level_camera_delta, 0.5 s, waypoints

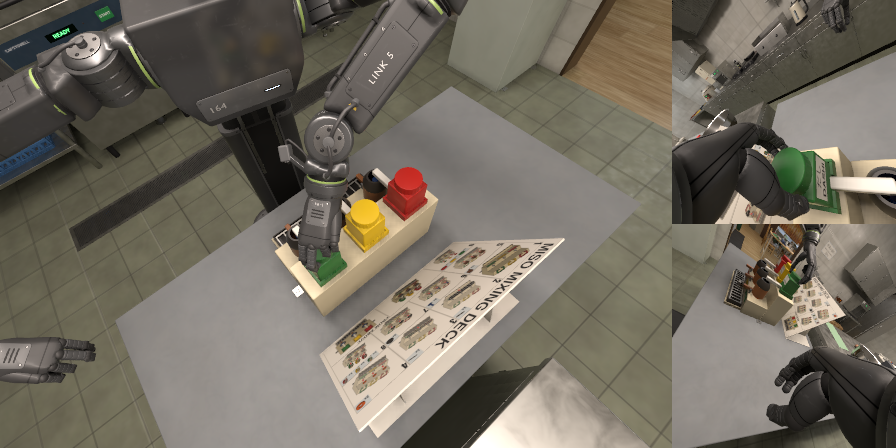R -508 548 62, 0 100 0, 100 0 5, 22, tips 13 22 104, 20 57 105, 6 56 105, -9 34 55, -18 33 50. L -82 509 233, 0 100 1, 29 -1 96, 55, tips 13 -5 104, 20 -73 105, 5 -73 105, -8 -34 56, -18 -33 48. Base. Camera 750, -9 88 47, 99 10 0

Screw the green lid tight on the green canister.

R499500500500500500501t500500500i500501500m500500500r500500500l499500500 L499499499499366499499t500500500i500500500m500500500r500500500l501500502 B500500500
